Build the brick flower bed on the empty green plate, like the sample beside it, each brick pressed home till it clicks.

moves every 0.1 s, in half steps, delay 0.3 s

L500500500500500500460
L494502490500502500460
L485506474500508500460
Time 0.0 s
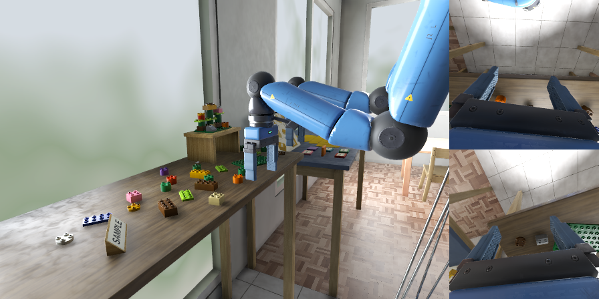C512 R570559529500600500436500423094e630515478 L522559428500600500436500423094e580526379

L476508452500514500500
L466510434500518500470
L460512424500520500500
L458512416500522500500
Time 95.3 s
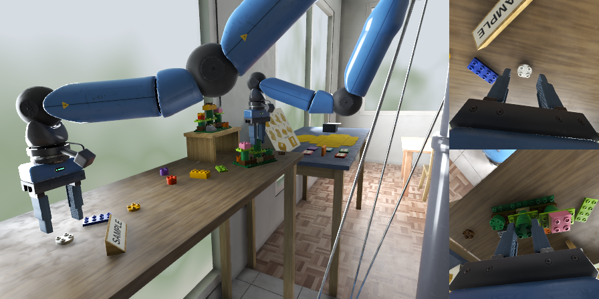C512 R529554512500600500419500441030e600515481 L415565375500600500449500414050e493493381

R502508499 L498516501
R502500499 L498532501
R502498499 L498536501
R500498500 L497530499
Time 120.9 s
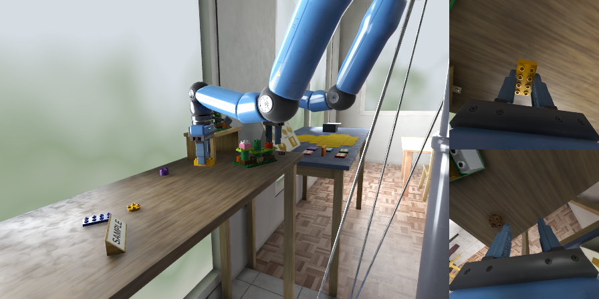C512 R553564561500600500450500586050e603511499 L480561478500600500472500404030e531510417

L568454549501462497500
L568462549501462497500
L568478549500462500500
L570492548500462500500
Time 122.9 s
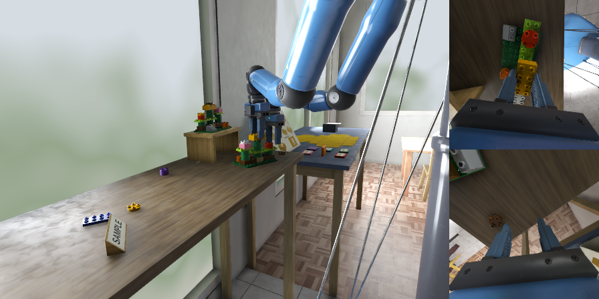C512 R553564561500600500450500586050e603511499 L529548513500600500559500419030e546504436

L501522497
hold
hold
L501508497
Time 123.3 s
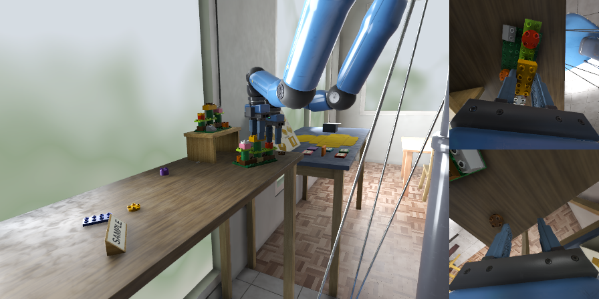C512 R553564561500600500450500586050e603511499 L529550513500600501559501419030e546504436

L500500500499500498520
hold
L500498500
hold
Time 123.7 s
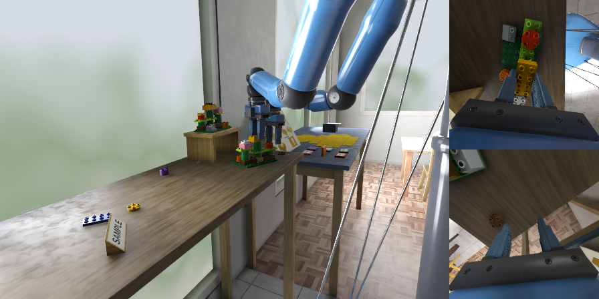C512 R553564561500600500450500586050e603511499 L529550513500600500559501419030e546504436

R498498496 L501494497
R482502492 L498478496
R464504485 L492462493500502500500
R459504484 L475464480500510500500
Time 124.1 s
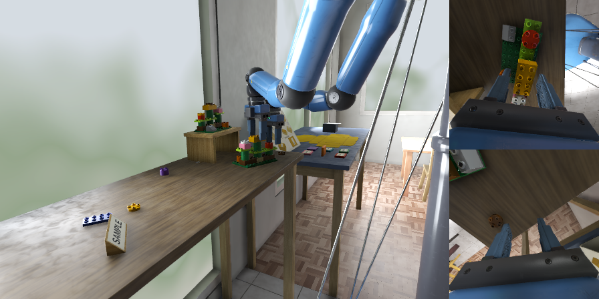C512 R553564561500600500450500586050e603511499 L528550513500600500559500419050e546504436

R466504484 L455478463500520500500
R481502490 L436492446498528501500
R494498497 L425504434498532501500
R499498498 L423512431500534500500
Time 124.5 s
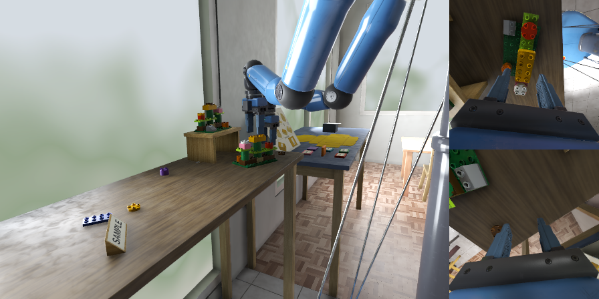C512 R546565558500600500450500586050e600510499 L525543509500600500554500416050e545504435

L423516431500534500500
L421518432500534500500
L420520434498534501500
L420520434498534501500
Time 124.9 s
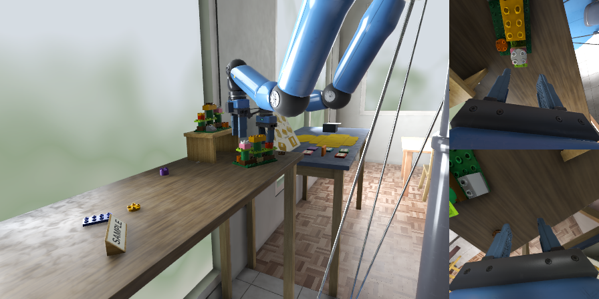C512 R544565557500600500450500586050e598510499 L508544495500600500532500405050e540508427

L422518433500534500500
L423518431500534500500
L421518432499534503500
L421518432499534503500
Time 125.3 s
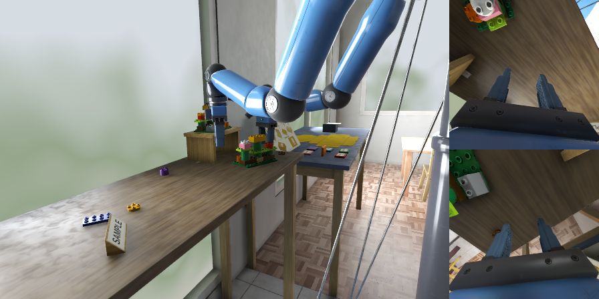C512 R544565557500600500450500586050e599510499 L490548480501600500506500400050e535511419

L422518433500534500500
L420518434500534500500
L420518434499534503500
L421518432499534503500
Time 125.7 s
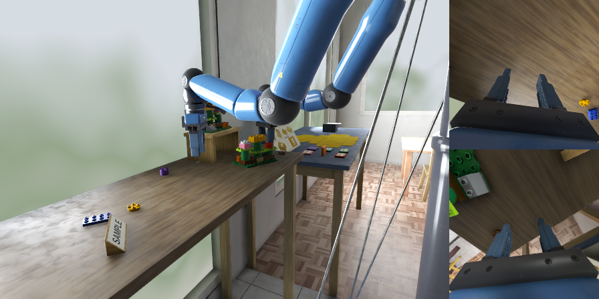C512 R544565557500600500450500586050e599510499 L473553465500600500480500402050e531511412

L423518431500534500500
L422518433500534500500
L422518433498534501500
L420518434499536503500
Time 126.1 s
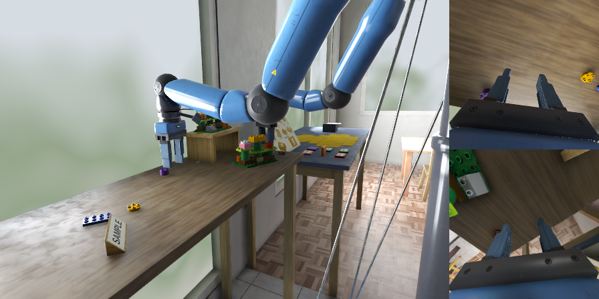C512 R544565557500600500450500586050e599510499 L455557450500600500455500411050e523510408

L422518433501534502500
L426516436500532500500
L432514444498530501500
L448512456499522503500
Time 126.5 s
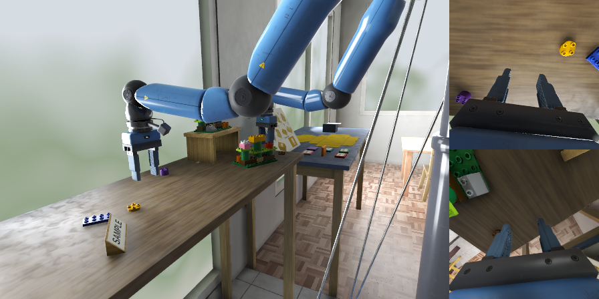C512 R544565557500600500450500586050e599510499 L437561435500600500433501426050e513505405

L466508471501514502500
L483502486500508500500
hold
hold
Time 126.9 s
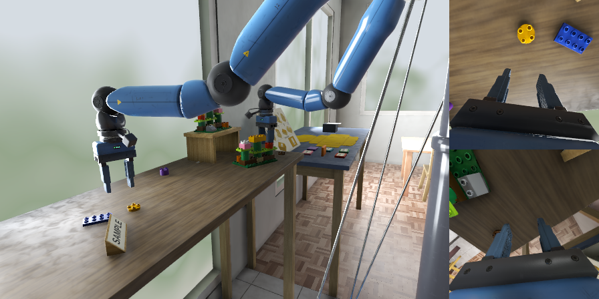C512 R544565557500600500450500586050e599510499 L424565423500600500420500440050e501498402

hold
L500500500 B498500500
B490499500
B476498500
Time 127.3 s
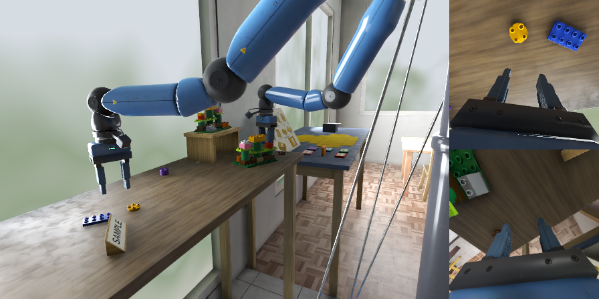C512 R544565557500600500450500586050e599510499 L423565423501600500418501442050e499497402

B463497500
B459497500
B467498500
L505496497501500502500 B483499500
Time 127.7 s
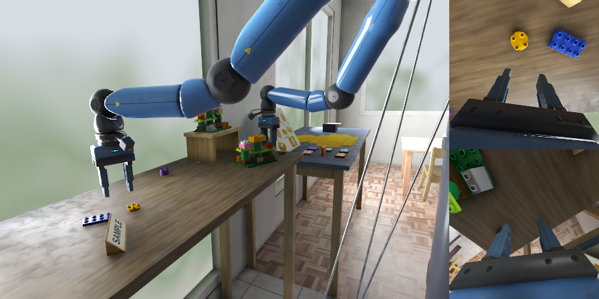C512 R548566554501600499450501586050e602510496 L427566420501600500419501442050e503496399

hold
hold
L482514512
hold
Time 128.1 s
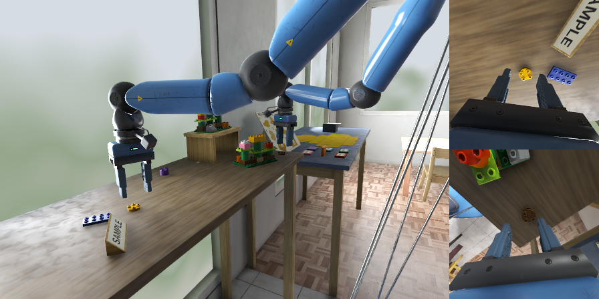C512 R562563544499600501450499586050e614510488 L441563410499600501419500442050e515497391

hold
hold
hold
hold
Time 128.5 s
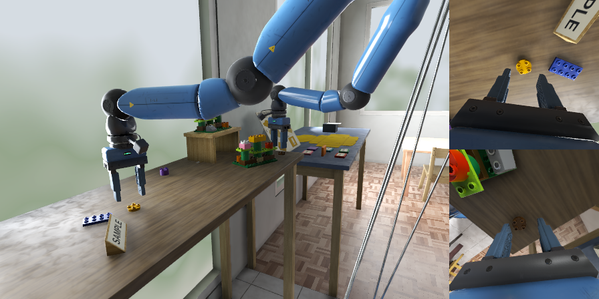C512 R557566548501600499450501586050e613510489 L436566413501600500419501442050e514497391

hold
R493522504 B500500500
R499534498
R506532494
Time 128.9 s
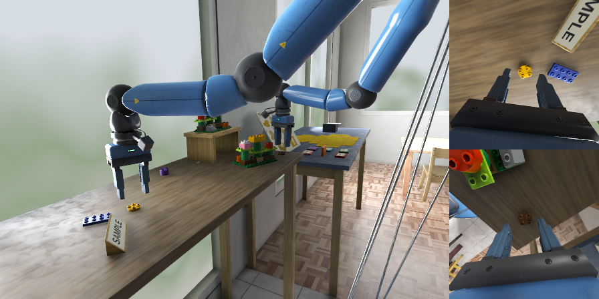C512 R560564546500600500450500586050e614510488 L438564411500600501419500442050e515497391

R507526496
R504518498
R498510501
R496506502
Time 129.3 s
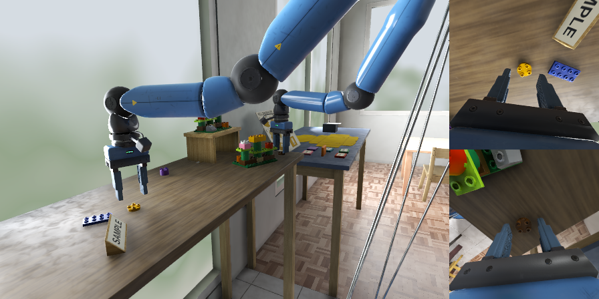C512 R559571546500600500450500586050e614510488 L438565412500600500419500442050e514497391

hold
hold
R502498499501500502460
R502498499501500502460
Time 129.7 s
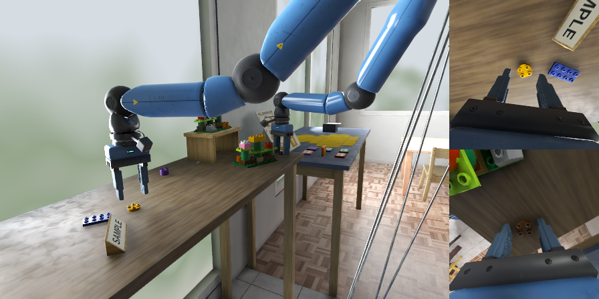C512 R559574546500600500450500586050e614510488 L438565412500600500419500442050e515497391

R502498499500500500460
hold
hold
R500500500500500500461
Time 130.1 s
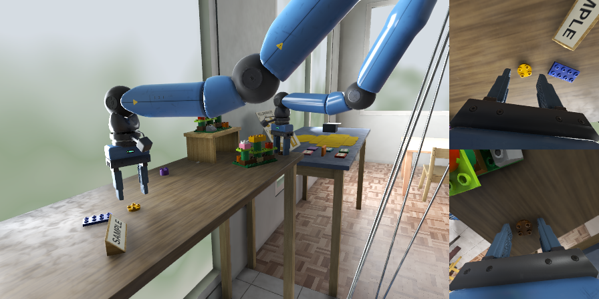C512 R559573546499600500450500586050e614510488 L438565412500600500419500442050e514497391

hold
hold
R502490499
R499470498
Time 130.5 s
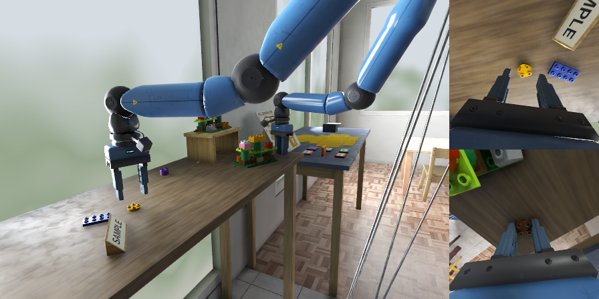C512 R559573546500600500450500586031e614510488 L438565412500600500419500442050e514497391

R490450490
R477438474500498500500
R464436460500496500500
R455436447499496498500
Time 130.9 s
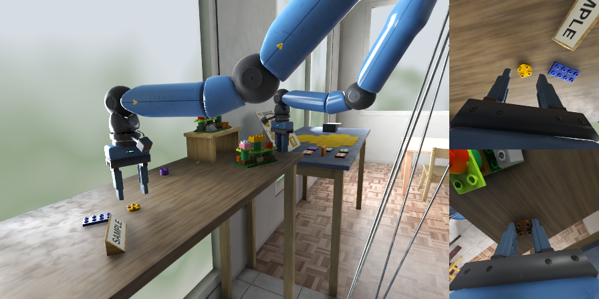C512 R559569546499600500450500586031e614511487 L438565412500600500419500442050e514497391

R450438443499496498500
R448440444500494500500
R446442443498494501500
R444448440498496501500
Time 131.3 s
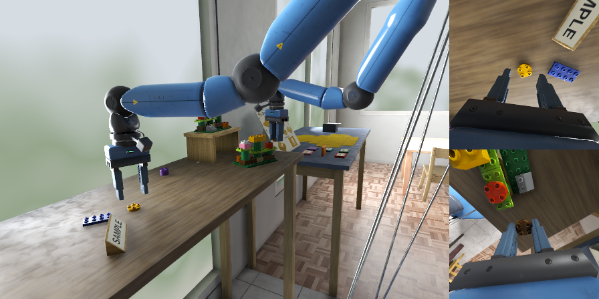C512 R550555536500600501447500585031e611510485 L438565412500600500419500442050e514497391

R445464437500496500500
R445484437500494500500
R452500446
R466510464498498501500
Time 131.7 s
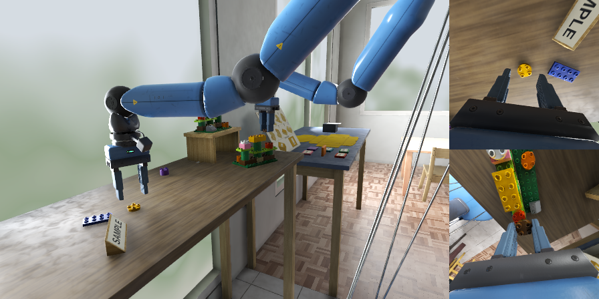C512 R538543523500600501444499583031e604508483 L438565412500600500419500442050e514497391

R482512480498498501500
R494506494
hold
hold
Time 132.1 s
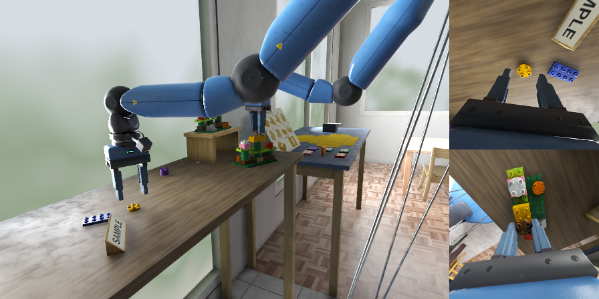C512 R529543513500600500442500581031e599506479 L438565412500600500419500442050e514497391

hold
R503504501
R504508503
R501510502
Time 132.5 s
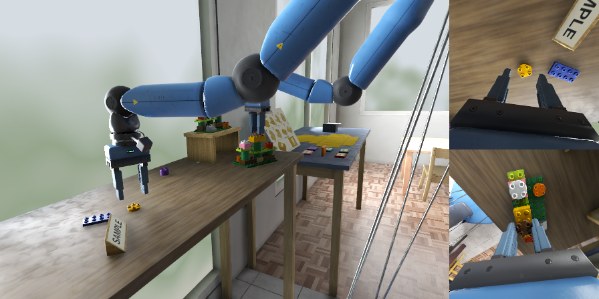C512 R529544512500600500442500581031e598506479 L438565412500600500419500442050e514497391

R501510502
R502514499
R504522498
R504522498
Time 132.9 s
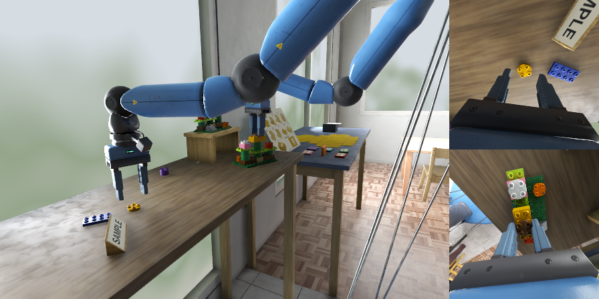C512 R529545513500600500442500581031e599506479 L438565412500600500419500442050e514497391

hold
hold
R503508501 L498518501
R501502502 L498534501
R500500500 L500536500
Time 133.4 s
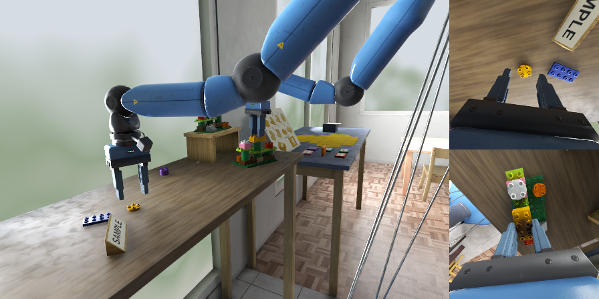C512 R529546513499600501442499581031e599507479 L438565412500600500419500442050e514497391

L500528500
L502518499
L500508500
L500504500
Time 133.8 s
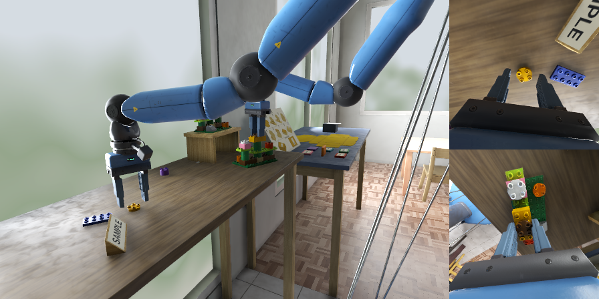C512 R529546513500600500442500581031e599507479 L438571412500600500419500442050e513496391

hold
hold
R500500500500500500520 L500498500500500500460
L500498500500500500460
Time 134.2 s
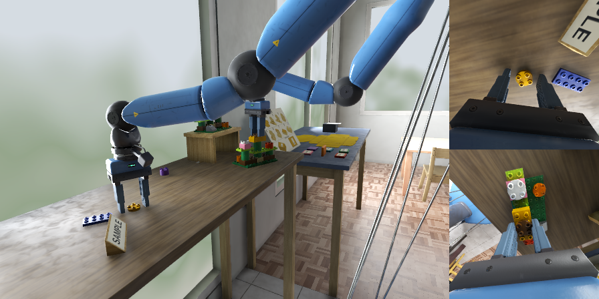C512 R529546513500600500442500581031e599507479 L438573412500600500419500442050e513495391

L500500500500500500460
hold
L502500499500500500460
L502498499500500500468
R503496501 L500494500
R506480506500498500500 L500476500
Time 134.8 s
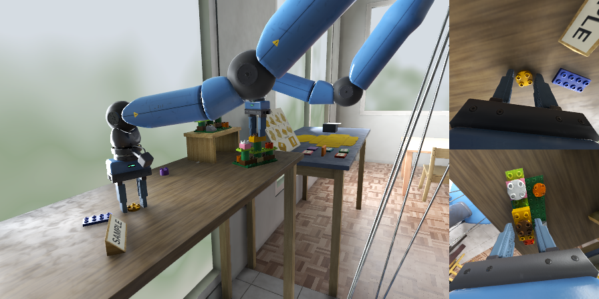C512 R529546513500600500442500581047e599507479 L438574412500600500419500442032e512495391

R511466517500494500500 L504458503
R526474538500488500500 L518456515500496500500
R540492560500484500500 L532462533500492500500
R549514576500478500500 L550468553500486500500
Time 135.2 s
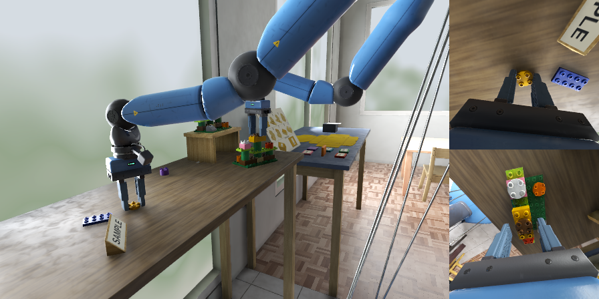C512 R529545513500600500441500581051e599506479 L438571412500600500419500442030e513496391

R553528583500476500500 L564472567500482500500
R555536584502476499500 L571476575499480498500
R553538583502476499500 L572476577499478498500
R553540583500474500500 L571476575500478500500
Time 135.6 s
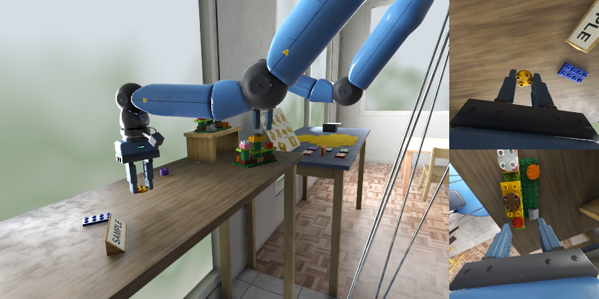C512 R537543525499600500431500573051e602506484 L444563418500600500422500437030e520501393

R553538583500474500500 L571478575502480499500
R553538583502476499500 L571478575501480497500
R553536583502476499500 L571476575499480498500
R550536578503476501500 L572476577500480500500
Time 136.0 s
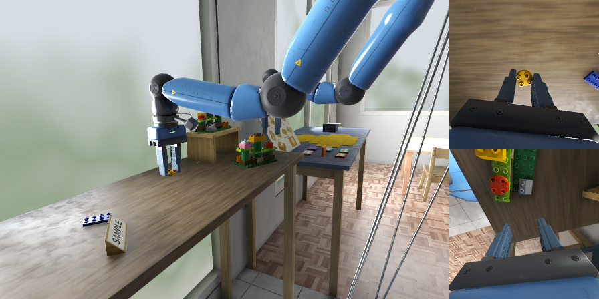C512 R549551544500600499419500558051e607506491 L460557435499600500434499425030e531506398

R544534572503478501500 L572476577502478499500
R535524556500484500500 L571476575502478499500
R525514537500490500500 L570476573500480500500
R511508517 L570476573500480500500
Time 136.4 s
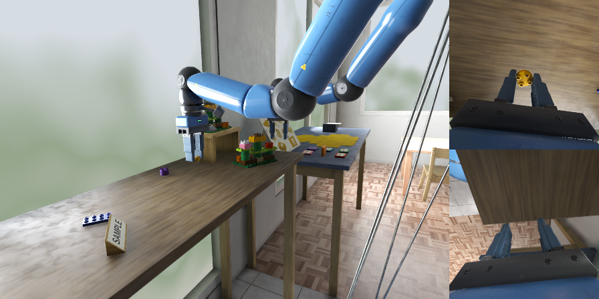C512 R560560562500600500409500542051e609503499 L476552452499600500446499416030e538508403

L571476575502480499500
L571474575502480499500
L571476575501478497500
L571476575501478497500
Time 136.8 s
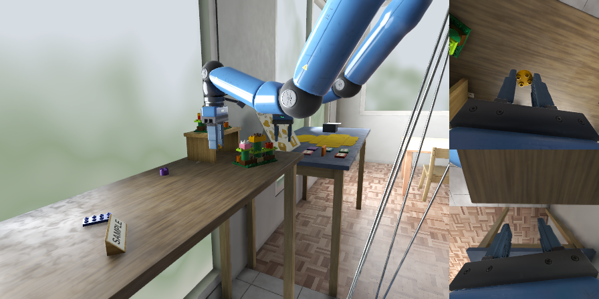C512 R566564571500600499406500534051e610500505 L492547469499600500461499408030e543507410

L571476575500480500500
L571476575500480500500
L571476575500480500500
L572482577502480499500
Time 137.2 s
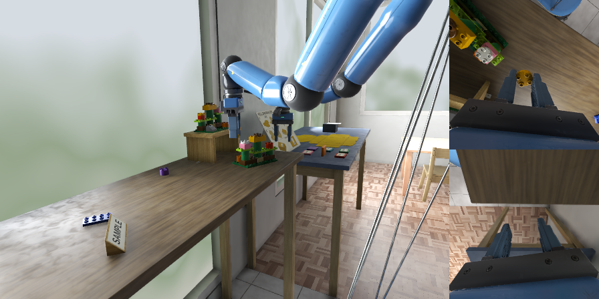C512 R566564571500600500406500534051e610501505 L508541486500600500476500403030e547504420

L572492577502478499500
L571496575502478499500
L567500572502480499500
L555512559500484500500
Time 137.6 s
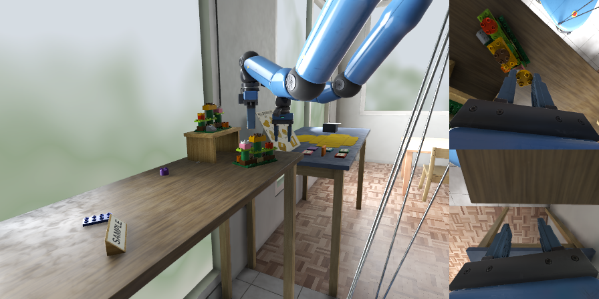C512 R566564571500600500406500534051e610501505 L524536503500600499492499400030e552497431

L542528543501488502500
L522552524503494501500
L509570509502498499500
L501562502
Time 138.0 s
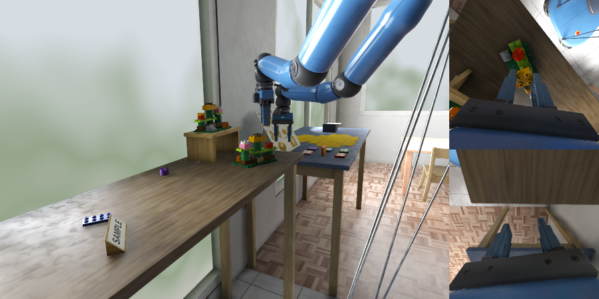C512 R566564571500600500406500534051e610501505 L538537519500600499507499400030e557489442

R500498500 L500544500
L500524500
hold
hold
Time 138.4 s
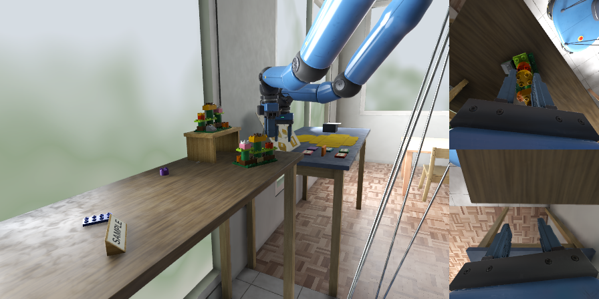C512 R566564571500600500406500534051e610501505 L542550522500600500510500401030e558486444

hold
hold
hold
R499500498
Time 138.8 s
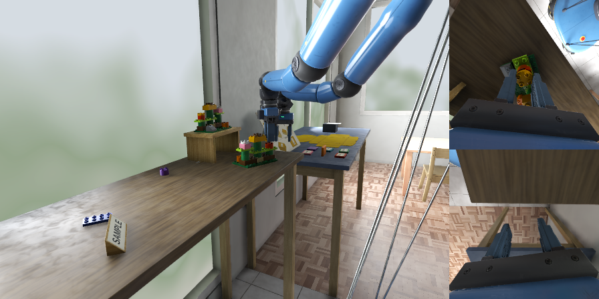C512 R566564571500600500406500534051e610500505 L542553522500600500510500400030e558486444

R497500499 L497498499
hold
hold
hold
L502504499
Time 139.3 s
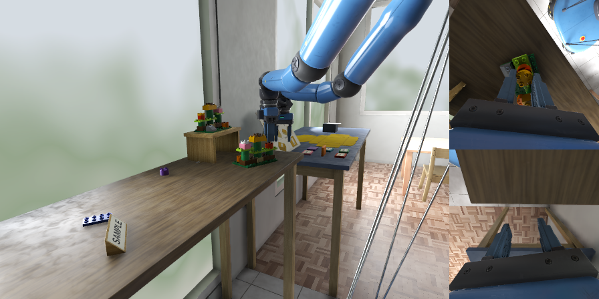C512 R565564571500600500406500534051e610500505 L541553522500600500510500400030e558486444

L502510499
L502510499
L500510500
L501514497
L500520496
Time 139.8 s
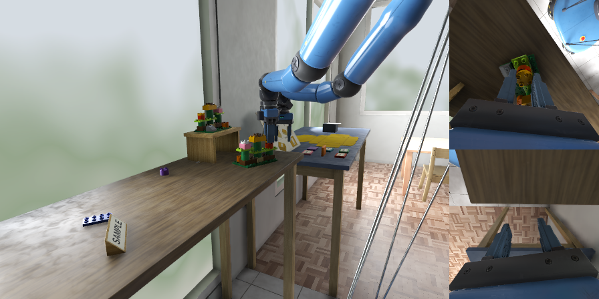C512 R565564571500600500406500534051e610500505 L542555522500600500510500400030e558486444

L502522495
hold
hold
R499502503
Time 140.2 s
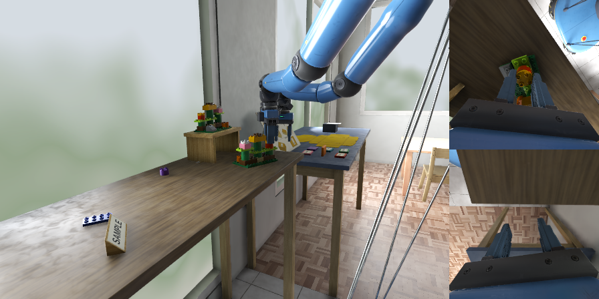C512 R566564571500600500406500534051e610500505 L542556522500600501510501401030e558486445

L500516496
L501508497
L500500500500500500512
hold
